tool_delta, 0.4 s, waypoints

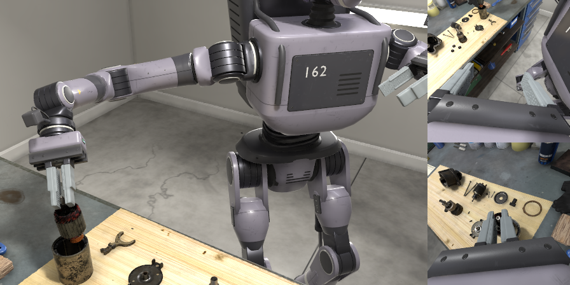R -271 478 633, 21 62 -75, -98 12 -18, 14. L 389 354 852, -79 61 -12, 1 20 98, 94. Camera 662, 0 49 87, 100 -1 0

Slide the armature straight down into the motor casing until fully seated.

R484517515505500506486 L500500499
